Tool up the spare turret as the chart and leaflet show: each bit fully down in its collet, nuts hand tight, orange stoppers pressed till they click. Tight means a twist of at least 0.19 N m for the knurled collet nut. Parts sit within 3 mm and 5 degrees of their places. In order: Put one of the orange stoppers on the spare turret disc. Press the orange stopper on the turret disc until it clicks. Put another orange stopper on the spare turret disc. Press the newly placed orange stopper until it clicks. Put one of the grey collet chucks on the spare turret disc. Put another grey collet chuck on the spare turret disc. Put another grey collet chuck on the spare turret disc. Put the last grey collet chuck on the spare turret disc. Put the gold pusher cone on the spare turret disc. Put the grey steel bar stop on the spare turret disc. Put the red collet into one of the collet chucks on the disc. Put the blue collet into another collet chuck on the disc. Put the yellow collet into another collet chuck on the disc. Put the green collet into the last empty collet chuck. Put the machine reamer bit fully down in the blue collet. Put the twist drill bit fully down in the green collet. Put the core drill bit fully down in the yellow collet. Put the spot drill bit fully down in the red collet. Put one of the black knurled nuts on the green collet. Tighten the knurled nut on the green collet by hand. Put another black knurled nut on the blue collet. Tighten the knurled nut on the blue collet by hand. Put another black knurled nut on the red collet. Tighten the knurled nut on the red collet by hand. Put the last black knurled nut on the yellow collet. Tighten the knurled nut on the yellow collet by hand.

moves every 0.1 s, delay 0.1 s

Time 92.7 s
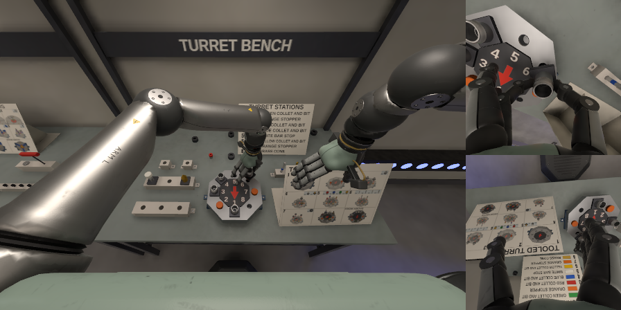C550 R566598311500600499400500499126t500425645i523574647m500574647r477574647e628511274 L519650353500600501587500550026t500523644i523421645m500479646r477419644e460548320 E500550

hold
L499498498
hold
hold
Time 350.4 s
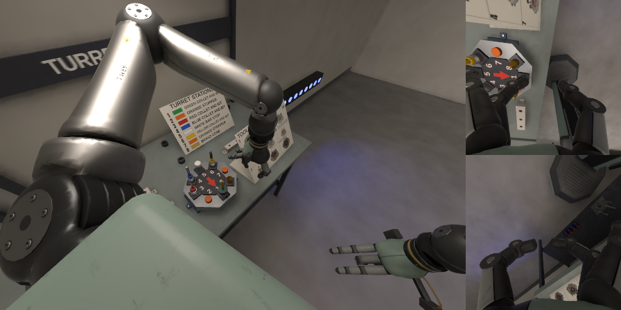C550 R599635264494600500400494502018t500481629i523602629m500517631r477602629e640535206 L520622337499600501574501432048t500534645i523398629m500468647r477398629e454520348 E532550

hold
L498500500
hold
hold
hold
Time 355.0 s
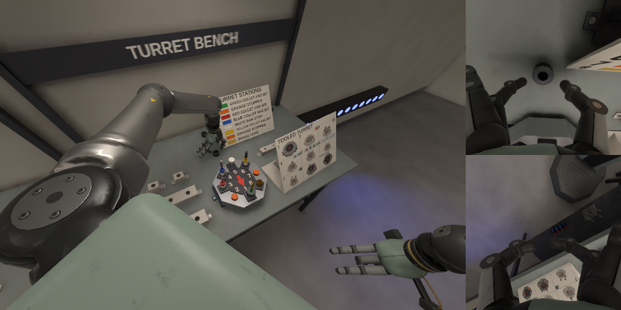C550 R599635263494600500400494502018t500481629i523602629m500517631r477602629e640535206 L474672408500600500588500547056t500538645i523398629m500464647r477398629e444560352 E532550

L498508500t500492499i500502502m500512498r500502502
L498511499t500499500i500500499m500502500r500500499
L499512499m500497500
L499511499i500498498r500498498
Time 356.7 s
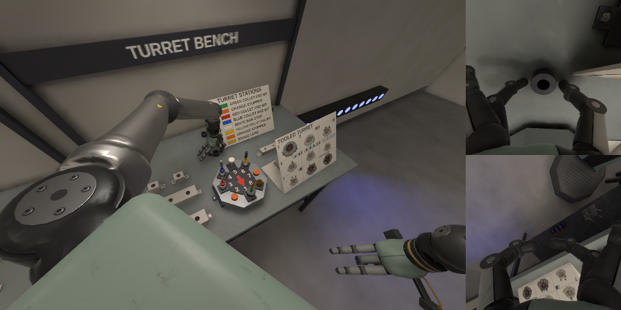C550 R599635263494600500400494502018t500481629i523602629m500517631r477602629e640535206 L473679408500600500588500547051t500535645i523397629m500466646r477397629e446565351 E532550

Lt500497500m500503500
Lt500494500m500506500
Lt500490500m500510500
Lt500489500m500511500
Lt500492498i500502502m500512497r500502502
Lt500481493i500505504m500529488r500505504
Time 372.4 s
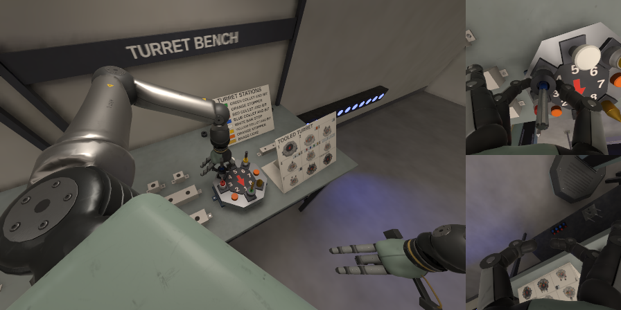C550 R599635264494600500400494502018t500481629i523602629m500517631r477602629e640535206 L487654359498600501600502503034t500527644i523405636m500475646r477407637e424548348 E532550

L499499499499555500500t500475491m500538483r500501500
L500499499499555500500t500476491i500504503m500537483
L500499499500551500500
L500499499500531500500i500501500m500536484
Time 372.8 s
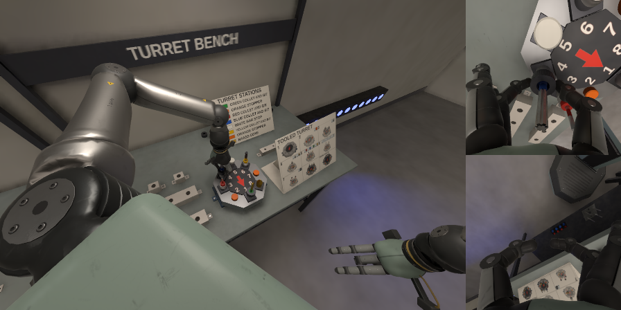C550 R599636264494600500400494502018t500481629i523602629m500517631r477602629e640536207 L487655359499600501570502429034t500527644i523412640m500475646r477415642e425546348 E532550

L500499499500511500500i500499499
Lt500477492
hold
Lt500482494i500497498m500528489r500496498
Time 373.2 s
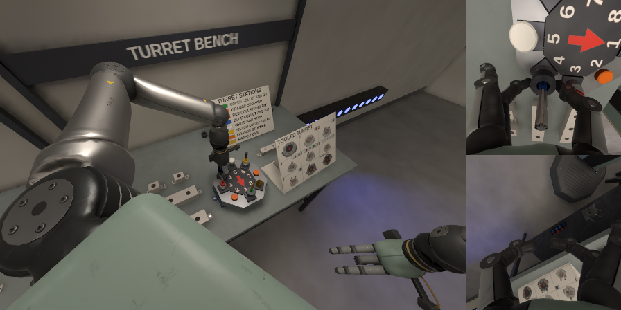C550 R599636264494600500400494502018t500481629i523602629m500517631r477602629e640536207 L487655359499600502547502412034t500527644i523416643m500475646r477416643e425545348 E532550

L500499499500499499500t500494499i500499499m500510498r500499499
L500499499500498499500t500501500i500499500m500500501r500501500
L500499499500496500500m500499500
L500500499500491500500r500503502
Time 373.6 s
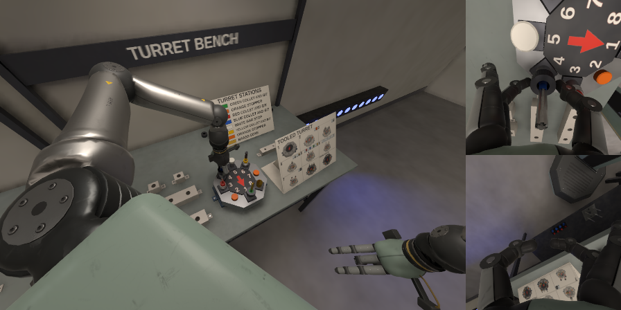C550 R599636264494600500400494502018t500481629i523602629m500517631r477602629e640536207 L487654360500600502550502414038t500529644i523416643m500473647r477416643e424546348 E532550

L500500499500474500500t500500499m500500499r500501501
L499499499500456500500t500503500i500496498m500498500r500499500
L499499499500447500500t500504500i500497498m500497500r500497498
L499499499500445500500r500496497e503505500
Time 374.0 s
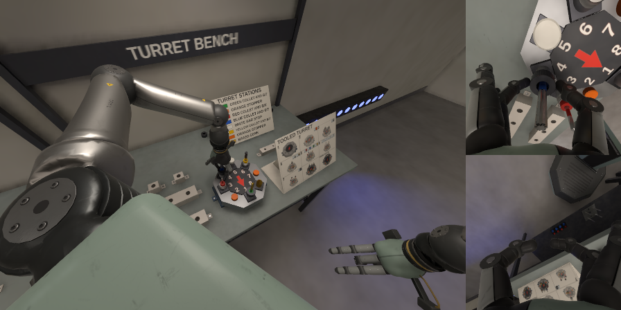C550 R599636264494600500400494502018t500481629i523602629m500517631r477602629e640536207 L487654359499600502584502445041t500530644i523413641m500471647r477416643e424547348 E532550

L500499500501446500500i500494496m500499500r500492495
L500499499501446500500i500488491r500487491
L500499499500447500500t500501501i500490493r500489492
L499500499500446500500i500489491r500488491e502503502
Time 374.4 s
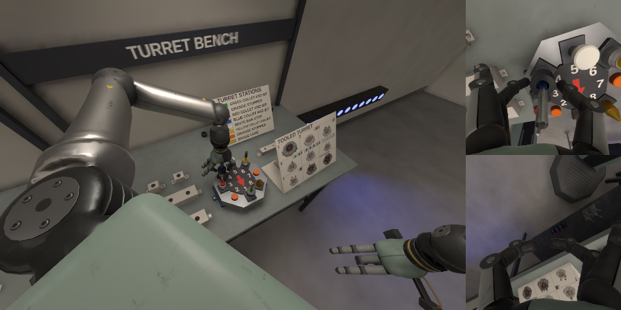C550 R599635264494600500400494502018t500481629i523602629m500517631r477602629e640535207 L487654359499600500595501532045t500532644i523408638m500469647r477409638e423550348 E532550

L499500500500445500500r500490492
L500499499500449500500i500493494
L499499499500469500500i500493494
Lr500497497
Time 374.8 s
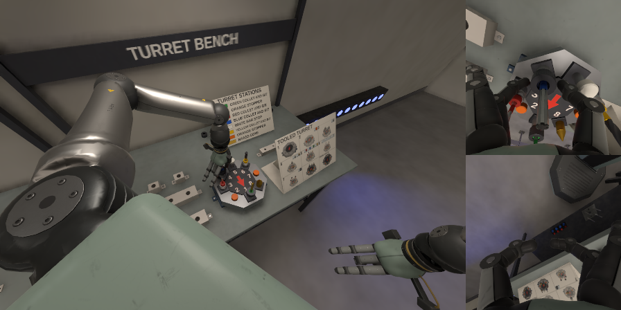C550 R599636264494600500400494502018t500481629i523602629m500517631r477602629e640536207 L487655359499600499555501583046t500533645i523402633m500469647r477400632e423552347 E532550

L500499499501498500500
Li500499499r500497497
hold
L499499499500501500500t500498500m500502500r500497497
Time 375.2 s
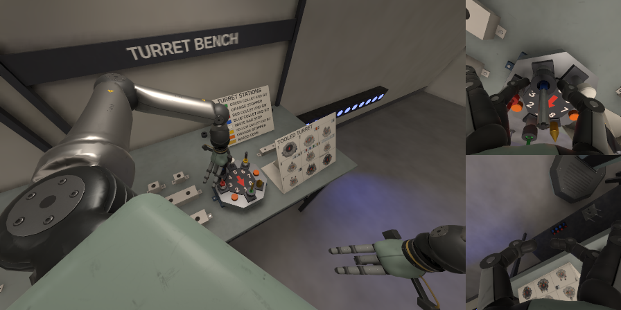C550 R599636264494600500400494502018t500481629i523602629m500517631r477602629e640536207 L487655359499600500552501586046t500533645i523398629m500469647r477400632e423552347 E532550

Lt500495500m500505500
L500499499500501500500t500495500
L500500499500504500500t500495500m500505500
L500500499500509500500t500494499m500508498r500497497
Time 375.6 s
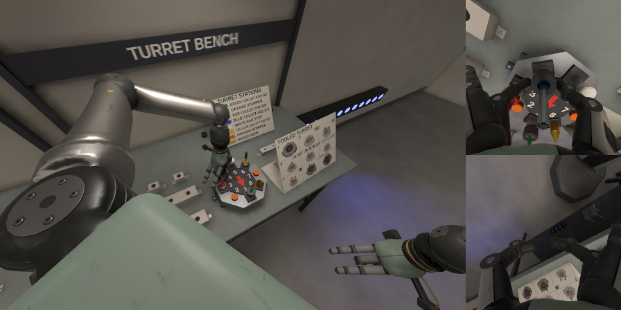C550 R599636264494600500400494502018t500481629i523602629m500517631r477602629e640536207 L487655359499600500553501585039t500529645i523398629m500473647r477401632e423552347 E532550

L499499499500526500500t500482494i500503503m500528490r500499499
L499499499500545500500t500471488i500506505m500542479r500502502e504494502
L499499499500553500500t500471488i500506505m500541479r500505504
L500499499500554500500t500472489i500506505m500539481r500506504
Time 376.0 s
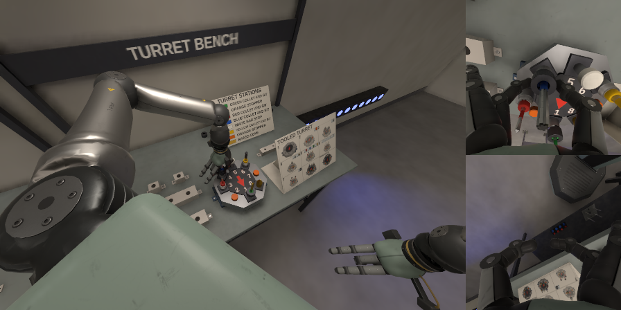C550 R599636264494600500400494502018t500481629i523602629m500517631r477602629e640536207 L487655359498600500586501550034t500527644i523401633m500475646r477403634e423551348 E532550

L500499499500554500500t500475491i500506505m500537483r500506504
L499499499500554500500t500476491i500507505m500535484r500505504e503493501
L499499499499553500500t500478492m500534485r500507504
L500499499499554500500m500532486
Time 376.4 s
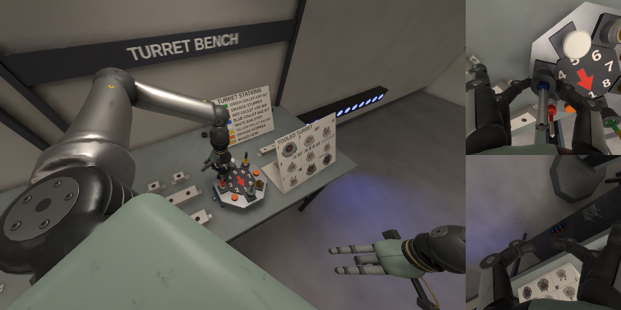C550 R599636264494600500400494502018t500481629i523602629m500517631r477602629e640536207 L487655359499600502596502472034t500527644i523409639m500475646r477410639e424549348 E532550

L500499499500554500500t500479493i500504502m500532487
L499499499500551499500i500504503r500504502
L500499499500532500500i500505503m500532487r500505502
L500499499500512500500
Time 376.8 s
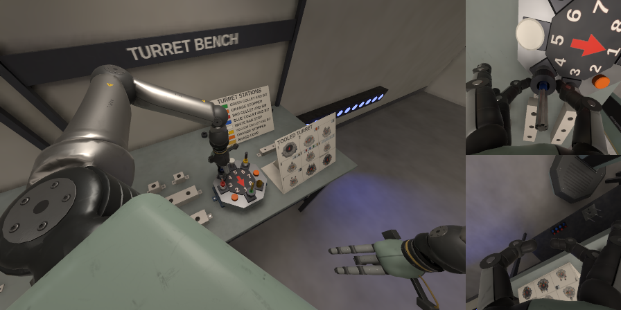C550 R599636264494600500400494502018t500481629i523602629m500517631r477602629e640536207 L487655359500600502552502414035t500527645i523413641m500475646r477417643e424547348 E532550

Lt500480493i500500499m500531487r500504502
Li500500499
Lt500485496i500501500m500524492
L500499499500499500500t500495499i500501501m500508498r500499500
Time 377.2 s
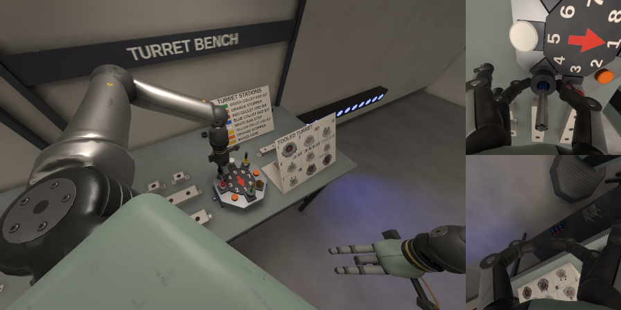C550 R599636264494600500400494502018t500481629i523602629m500517631r477602629e640536207 L487655359500600502548502412035t500527645i523416642m500475646r477422645e424547348 E532550

L500499499500498500500t500501500m500500501r500499499
L500499499500496500500m500499500r500499499e503496501
L500500499500491500500t500501500
L500500499500474500500
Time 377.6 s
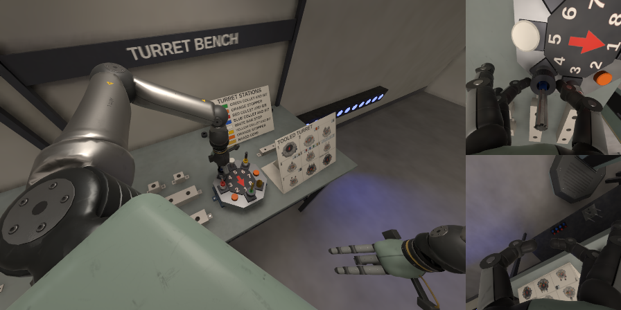C550 R599636264494600500400494502018t500481629i523602629m500517631r477602629e640536207 L487655360500600502554502416039t500529645i523417643m500472647r477421644e424546348 E532550

L499499499500456500500t500503500m500498500
L499499499500447500500m500497500
L499499499500446500500t500503500
L500499499501446500500i500493496r500492496e502504500
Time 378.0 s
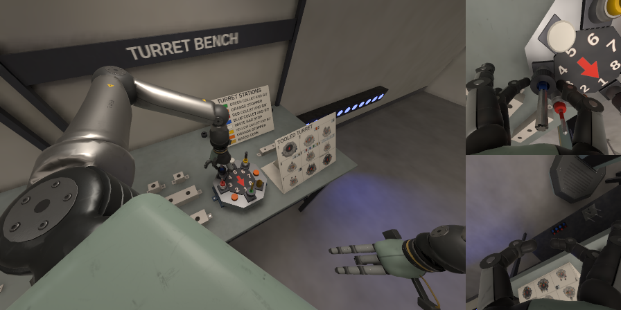C550 R599636264494600500400494502018t500481629i523602629m500518631r477602629e640536207 L487655359499600501596501472044t500531645i523417643m500470647r477420644e424549348 E532550

L500500499501445500500i500488492r500485491
L500499499501446500500i500489492r500484490
L500499499500446500500i500490493r500486491
L500499499500446500500i500491493e500504500
